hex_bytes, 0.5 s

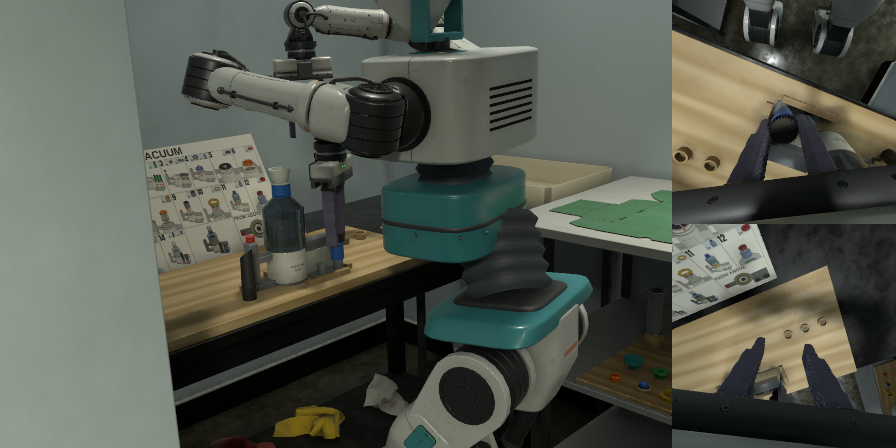R -80 221 1691, 0 100 0, 98 0 19, 52. L -23 417 1473, 0 100 0, -33 0 -95, 36. Base. Camera 512, -1 25 97, 100 6 0

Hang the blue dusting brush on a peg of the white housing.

800800800800800800975803800931800800800FFF800800800
